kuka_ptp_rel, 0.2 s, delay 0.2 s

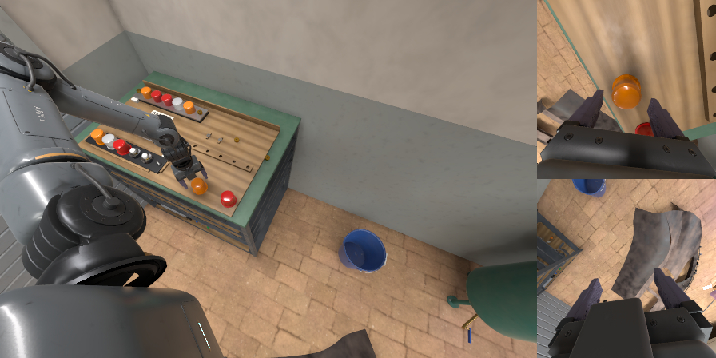R joints -35 132 16 130 -49 10 153, 363 -336 267, 0 0 -100, 0 -100 0, 94. L joints 35 105 -89 113 -36 -7 2, 175 563 86, 0 0 -100, 100 -5 0, 78. Torso joints 595. Base. Head 55 61. Camera 197 54 830, 27 40 -87, 82 -57 0

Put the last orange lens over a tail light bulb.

R: PTP_REL {A1 0.05, A2 -0.01, A3 -0.02, A4 0.00, A5 -0.02, A6 0.02, A7 -0.02}
L: PTP_REL {A1 -0.23, A2 -0.60, A3 -0.34, A4 -0.44, A5 0.55, A6 -0.22, A7 -0.04}
